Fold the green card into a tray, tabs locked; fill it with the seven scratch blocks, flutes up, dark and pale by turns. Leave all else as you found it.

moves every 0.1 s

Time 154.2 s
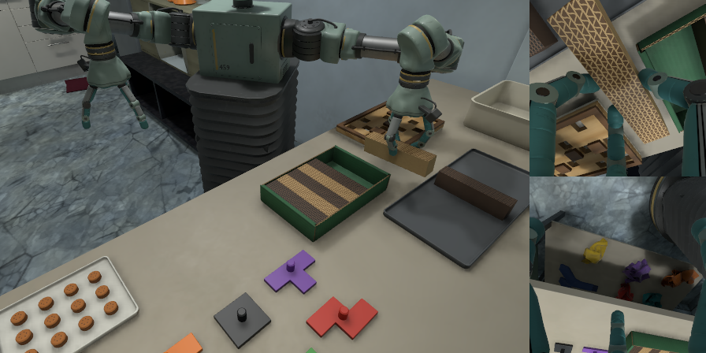C537 R410596442500600500587500549142t500418646i571541646m429541647e361547491 L580605420506600494423501436039t500531647i520485645m479485645e619569478

L421499509498499499500
Re501499499 L429499509498499499500i496508498m503507499e473501454
L451499507e479500467
Le489498484
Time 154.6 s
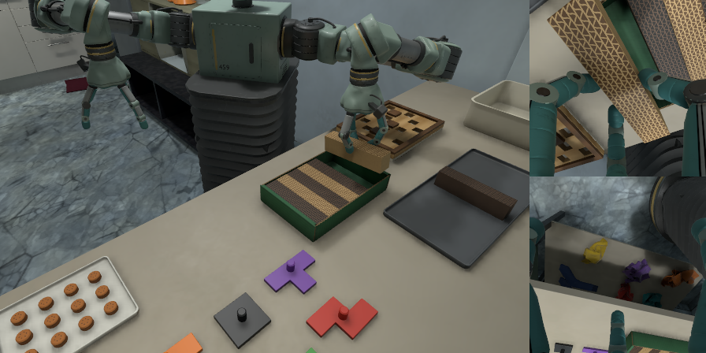C537 R410597441500600500587500549142t500418646i571541646m429541647e361546491 L557605423508599492424501436039t500531647i520485645m478485645e611569463

hold
hold
hold
hold
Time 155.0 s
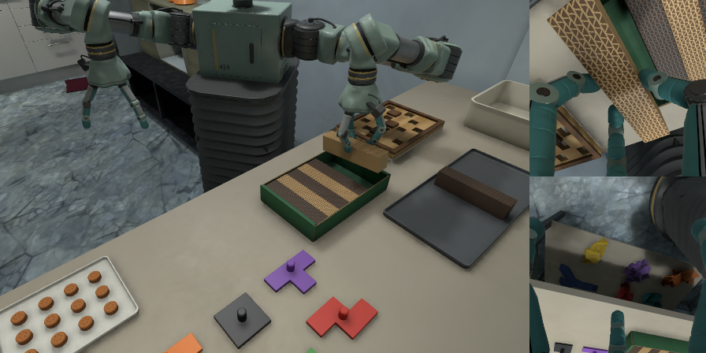C537 R410596442500600500587500549142t500418646i571541646m429541647e361546491 L557605423507599492424500435039t500531647i520485645m479485645e610569462

Li497509498m503507498
L499505500
L499515499
L498520501i494506497m505505498
